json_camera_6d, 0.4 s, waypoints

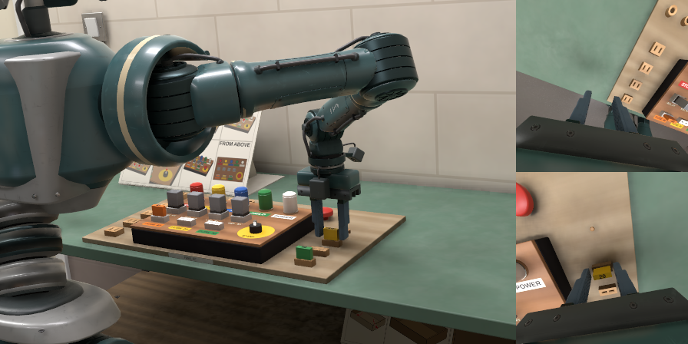R 140 113 1435, 9 96 25, 83 7 -55, 41. L -395 -29 1671, 9 96 25, 91 3 -40, 38. Base. Camera 530, -9 -96 -26
{"right": {"position": [0.140, 0.113, 1.435], "rotation": [0.547, -0.258, 0.797, 0.833, 0.070, -0.549], "gripper": 0.041}, "left": {"position": [-0.395, -0.029, 1.671], "rotation": [0.396, -0.267, 0.878, 0.914, 0.025, -0.405], "gripper": 0.038}, "base": [0.000, 0.000, 0.000]}

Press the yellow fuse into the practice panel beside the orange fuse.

{"right": {"position": [0.140, 0.113, 1.435], "rotation": [0.547, -0.259, 0.796, 0.833, 0.070, -0.549], "gripper": 0.034}, "left": {"position": [-0.395, -0.029, 1.671], "rotation": [0.396, -0.267, 0.878, 0.914, 0.025, -0.405], "gripper": 0.038}, "base": [0.000, 0.000, 0.000]}
